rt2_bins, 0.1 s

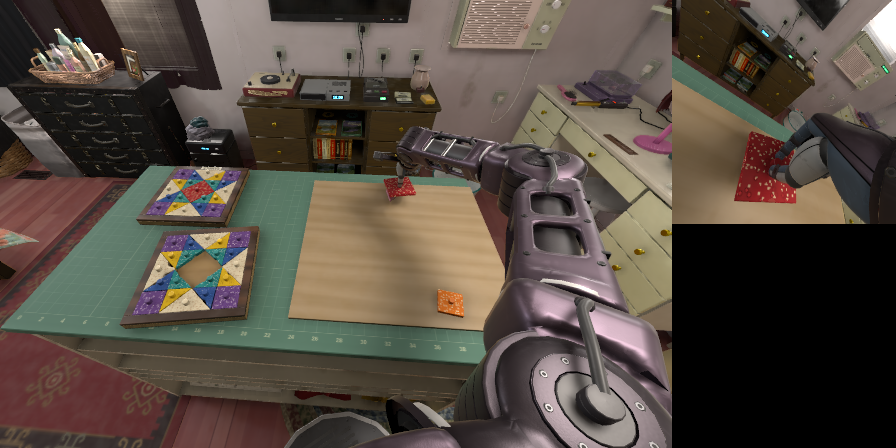R 567 -488 937, 0 -1 -100, 71 -70 1, 3, tips 12 26 105, 13 47 106, 5 37 57, -8 34 51, -18 34 46. Base. Head -28 48. Camera 115 -35 1422, 59 -31 -74, -47 -88 0

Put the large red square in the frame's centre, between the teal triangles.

0 131 147 128 129 128 135 255 128 128 128 128 128 128 128 128 128 128 128 128 128 128 128 128 128 128 128 128
